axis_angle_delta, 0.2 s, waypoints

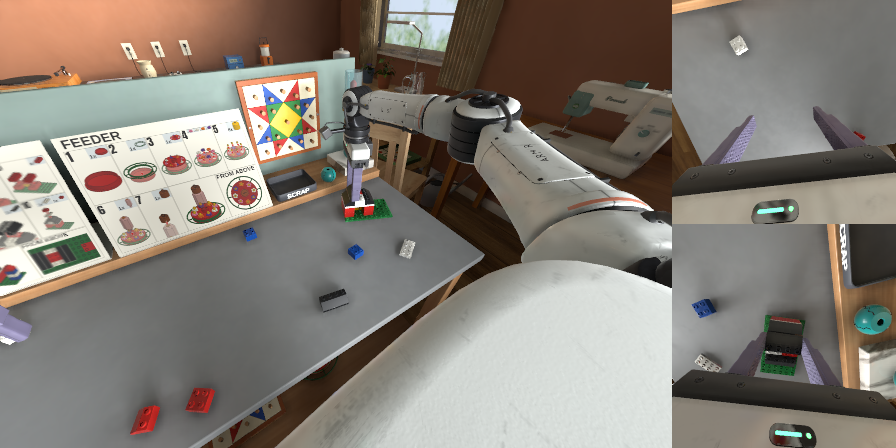R 583 -456 89, 0 0 -100, 88 -48 1, 63. L 534 300 165, 1 0 -100, -12 -99 0, 106. Base. Head -37 44. Camera 132 -47 515, 58 -44 -69, -60 -80 0

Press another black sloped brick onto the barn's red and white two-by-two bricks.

right position: -0.1 -0.1 -2.2; rotation: -0.10 0.99 0.09 0.4; gripper: 5.3
left position: 0.2 -0.2 -0.1; rotation: 0.52 0.85 0.01 0.3
base: 0.0 0.0 0.0
